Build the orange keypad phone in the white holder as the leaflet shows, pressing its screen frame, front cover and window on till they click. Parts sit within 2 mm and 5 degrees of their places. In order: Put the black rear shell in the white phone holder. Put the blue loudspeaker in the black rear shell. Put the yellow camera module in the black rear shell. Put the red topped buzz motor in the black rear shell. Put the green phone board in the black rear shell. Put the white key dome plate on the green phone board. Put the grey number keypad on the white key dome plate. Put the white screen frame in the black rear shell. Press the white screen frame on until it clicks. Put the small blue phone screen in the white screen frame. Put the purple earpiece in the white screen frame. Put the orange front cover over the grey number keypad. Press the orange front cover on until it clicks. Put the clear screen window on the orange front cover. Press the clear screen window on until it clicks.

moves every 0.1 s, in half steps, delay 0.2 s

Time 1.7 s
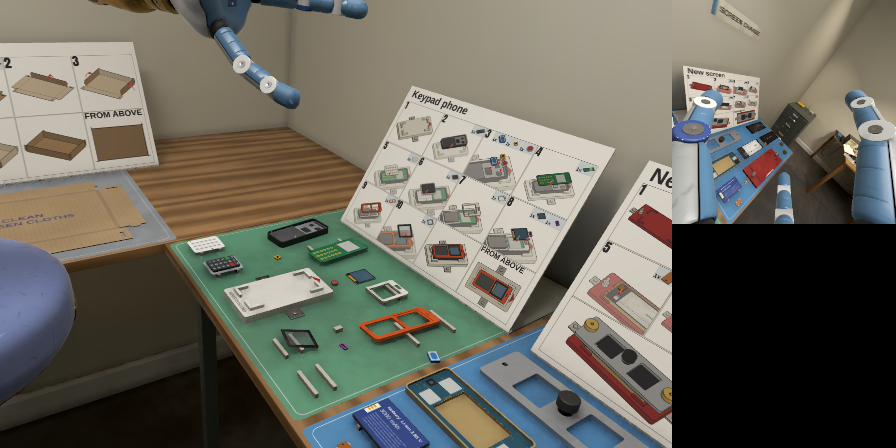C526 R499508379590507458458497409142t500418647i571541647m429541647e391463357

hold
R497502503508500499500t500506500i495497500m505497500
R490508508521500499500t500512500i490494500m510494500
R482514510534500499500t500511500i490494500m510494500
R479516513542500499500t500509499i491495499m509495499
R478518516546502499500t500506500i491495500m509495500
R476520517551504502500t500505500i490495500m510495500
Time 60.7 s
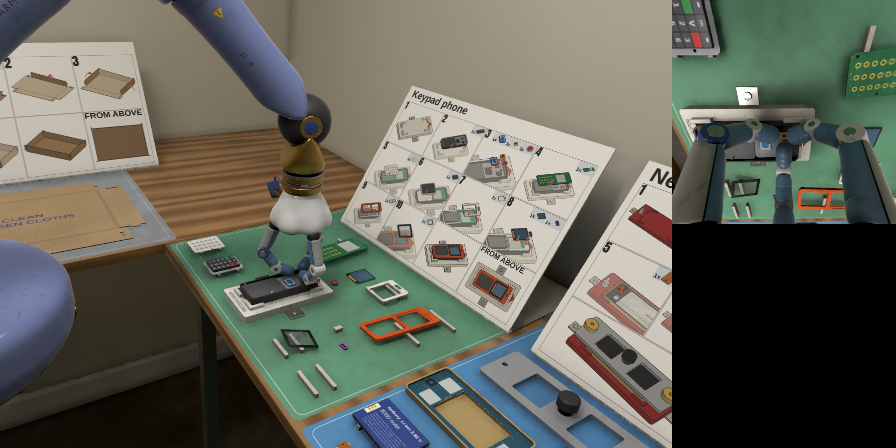C526 R495612435501600500600499505012t500485632i511506631m488507633e440493413

R501484502500498500500i503503502
R500480500t500500501i501500500
R499478498t500501500i499499500
R500476500
R500478500
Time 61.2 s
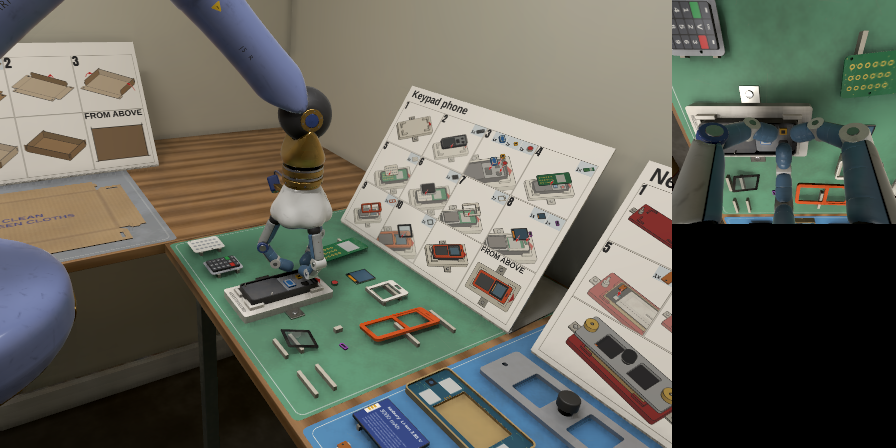C526 R495608435501600500600499506015t500484633i514508633m488507632e438491412

R500480500
R499488498
hold
R500500500
hold
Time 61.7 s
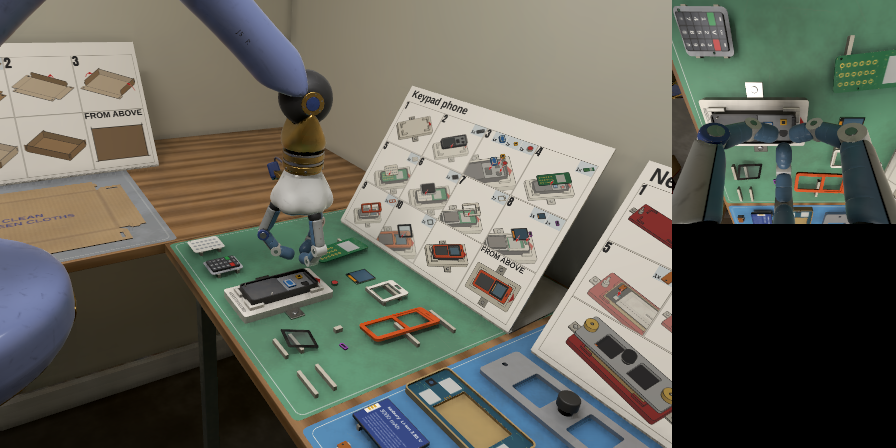C526 R495604435501600500600499506014t500485633i513507633m488507632e437489411

R502500499500498500500t500499500i502501500m498501500
R509500501500482500500
R516502505500462500500
R523502507500442500500m499501500
R528502507500430500500
R529504509500422500500
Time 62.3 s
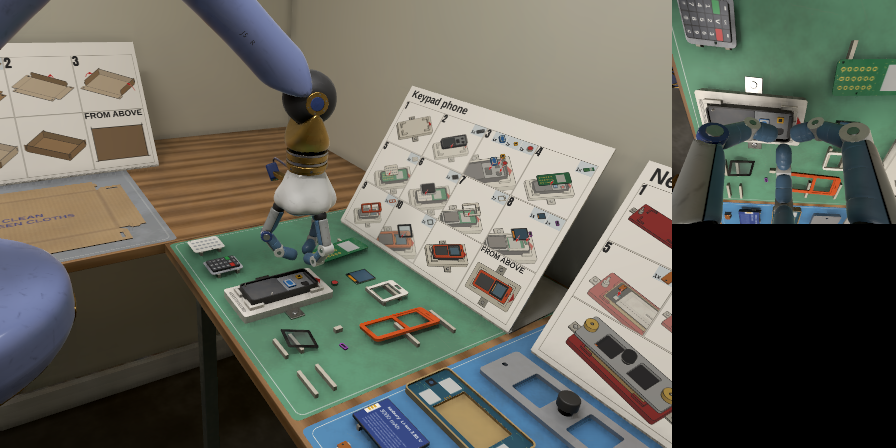C526 R497604436501600500597499525017t500484633i515508633m486508633e440490409

R530506509500414500500
R530508509500412500500
R528510507500412500500
R523512507500420500500
R518514504500426500500
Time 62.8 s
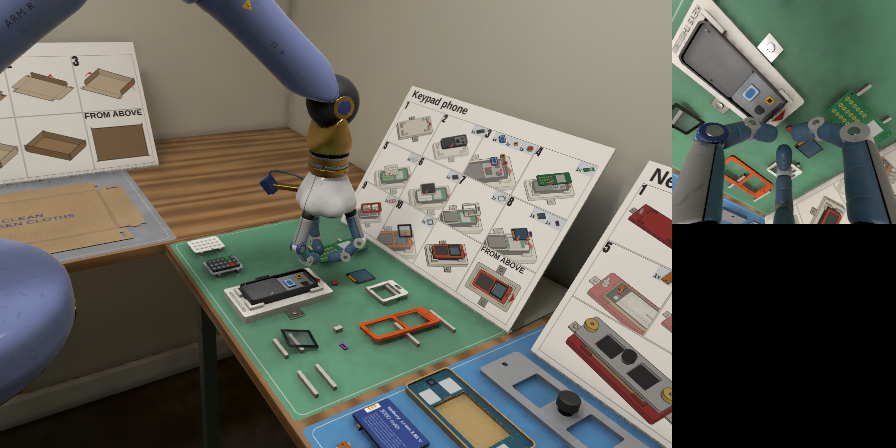C526 R505606438500600500551500586017t500484633i515508633m485508633e449496405

R514514504500438500500
R510512503500452500500
R505508503499472498500
hold
hold
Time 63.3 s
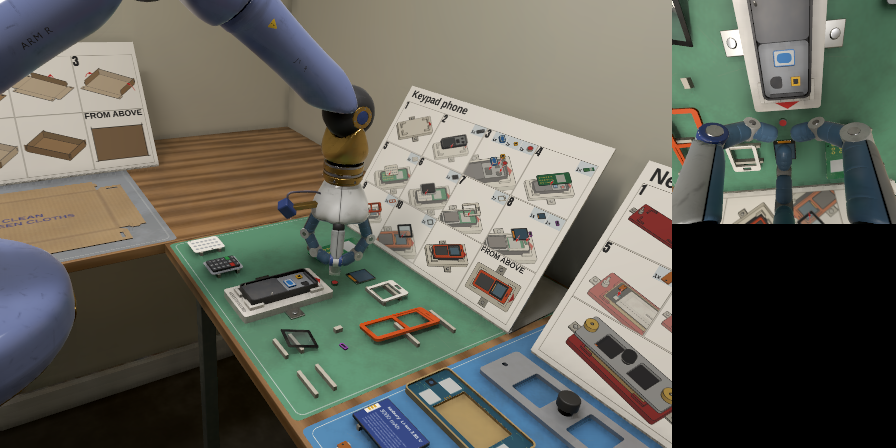C526 R509609439499600500496500600017t500484633i515508633m485508633e454500403

hold
R502510499
R502522499
R502526499
R500526500
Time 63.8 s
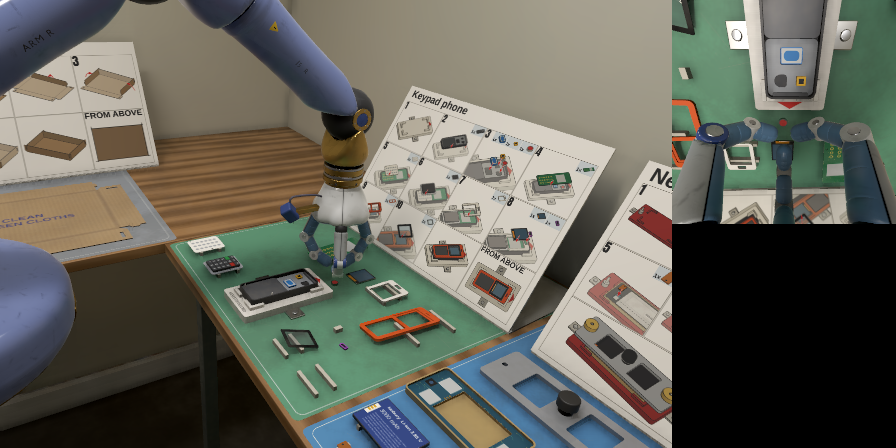C526 R510611439500600499495501600017t500484633i515508633m485508633e454501403

R500524500
R501520502
R500512500
hold
Rt500499500
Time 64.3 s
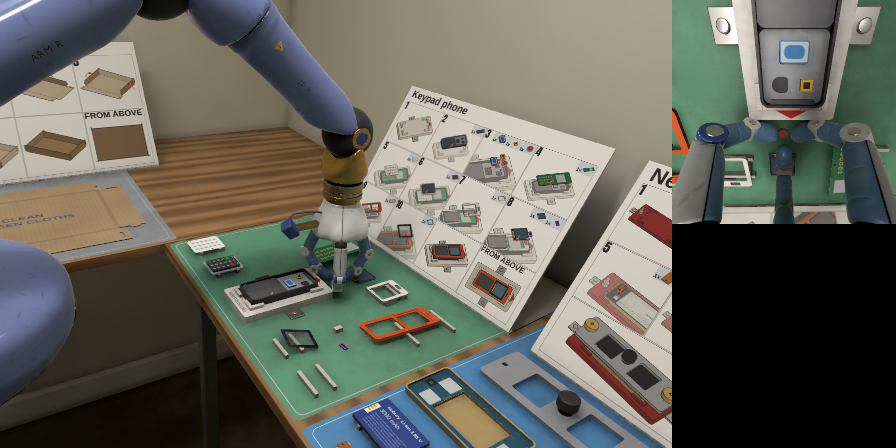C526 R510617439500600499495501600017t500484633i513509632m485508633e456504404

Rt500503500i499498500m502499500
Rt500505500i497497500m504497500
hold
Rt500505500i497497500m504498500
Rt500499500i501499500m504498500
Rm504498500
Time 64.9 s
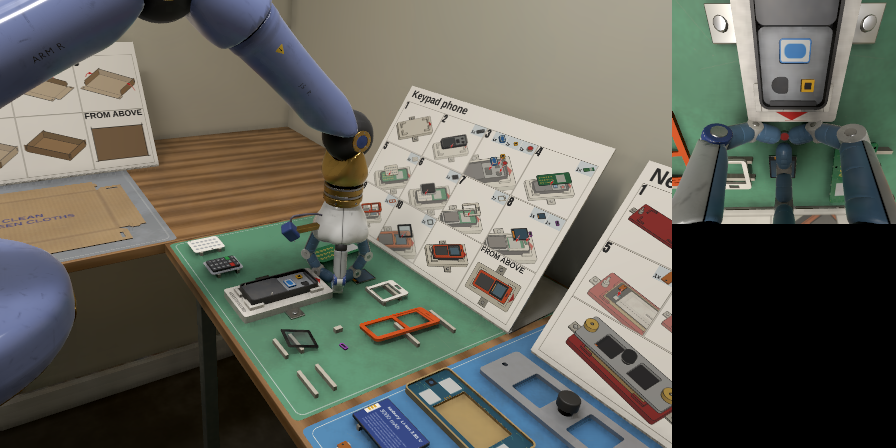C526 R510617439500600499495501600010t500488633i511508632m489506633e456504404

Rm504497500
Rt500501500i500499500m501500500
Rt500503498i497497498m502499498
Rt500504498
Ri497497498m503498497
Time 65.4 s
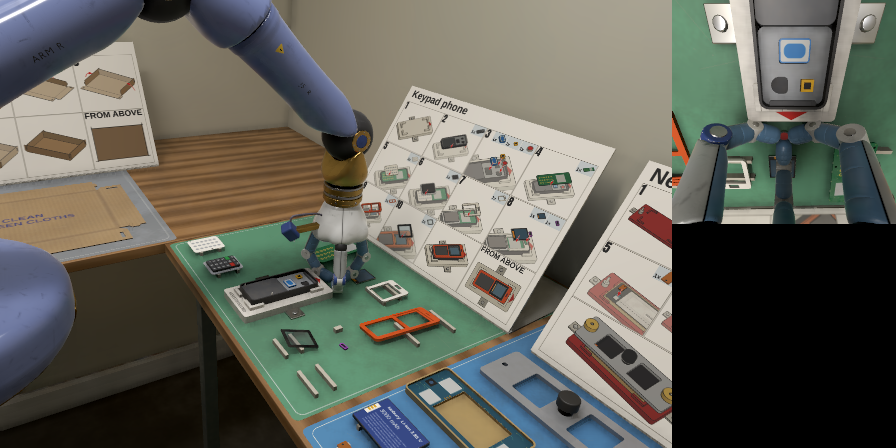C526 R510617439500600499495501600007t500488632i511507632m492504632e456504404

hold
R500500500m502499498
R500496500
R500492500
R500486500t500502499m502499499
R500482500
R500480500
R500480500
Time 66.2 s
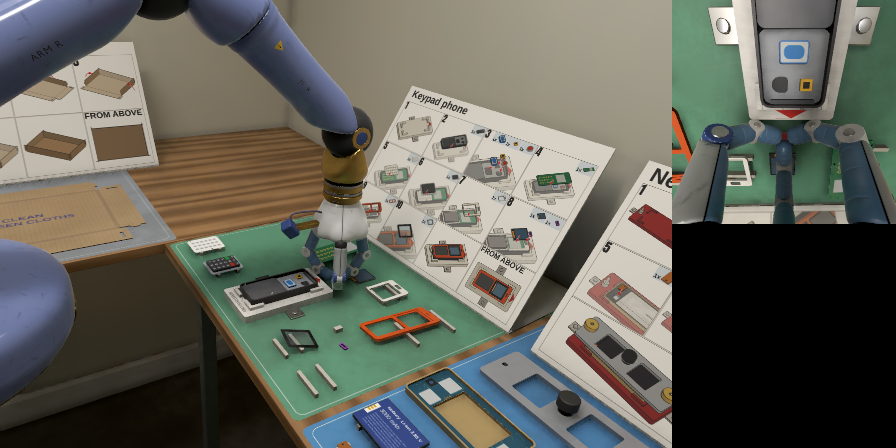C526 R510615439500600499495501600006t500488632i511507632m492505632e455503404

R500480500
R500480500e492488501
R499488498e494492502
Re498498501
R500500500
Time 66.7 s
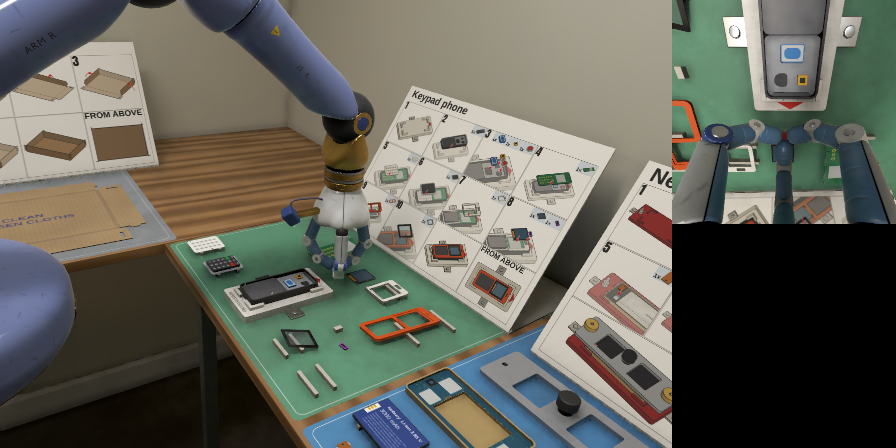C526 R510610439500600499495501600006t500488632i511507632m492505632e454500403

hold
R497496499500504500500
R489484491502522499500
R480474484502542499500
R465476472500560500500i497498499m501499500
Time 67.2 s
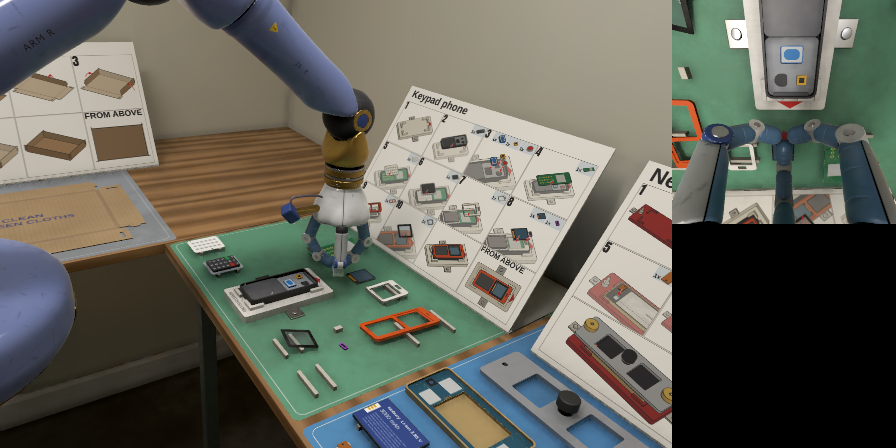C526 R510609439500600500498500600006t500488632i511507632m492505632e452498403

R456486464500572500500i497498498
R459502467501568502500m502499499
R468516473501556502500
R482524485500532500500i497498498
R494522496500512500500
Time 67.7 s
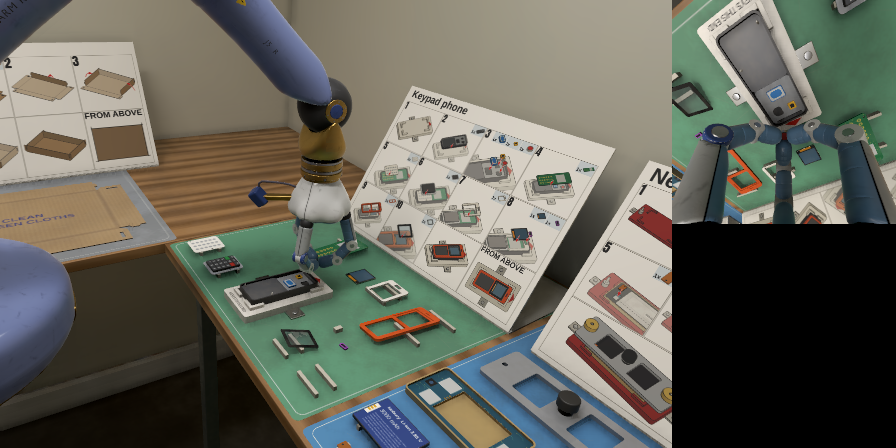C526 R500606431501600501552499585006t500488632i510506632m491505633e445490403

R500514500i497499498
Ri498499498
hold
hold
R500502500
